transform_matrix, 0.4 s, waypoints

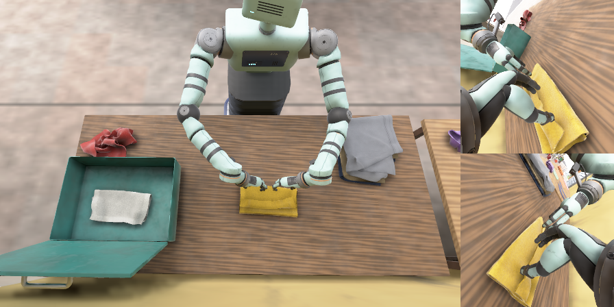R 639 -42 81, 17 0 -99, 3 100 1, 54, tips 13 6 104, 18 73 105, 4 73 105. L 640 88 82, 17 -1 -98, 3 100 0, 55, tips 13 -5 104, 18 -72 106, 4 -73 105. Base. Camera 854 -129 1135, -33 -1 -94, -1 100 -1
right matrix: -0.985 0.033 0.170 0.639 0.033 0.999 0.000 -0.042 -0.170 0.006 -0.985 0.081; gripper: 0.054; thumb: 0.013 0.006 0.104; index: 0.018 0.073 0.105; middle: 0.004 0.073 0.105
left matrix: -0.984 0.034 0.173 0.640 0.034 0.999 -0.008 0.088 -0.173 -0.002 -0.985 0.082; gripper: 0.055; thumb: 0.013 -0.005 0.104; index: 0.018 -0.072 0.106; middle: 0.004 -0.073 0.105
base: 0.000 0.000 0.000

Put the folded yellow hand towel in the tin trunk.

right matrix: -0.988 0.065 0.141 0.637 0.064 0.998 -0.013 -0.054 -0.141 -0.004 -0.990 0.044; gripper: 0.053; thumb: 0.013 0.007 0.104; index: 0.018 0.072 0.105
left matrix: -0.988 0.070 0.141 0.655 0.069 0.998 -0.011 0.103 -0.141 -0.001 -0.990 0.043; gripper: 0.053; thumb: 0.013 -0.006 0.105; index: 0.018 -0.073 0.106; middle: 0.004 -0.072 0.105
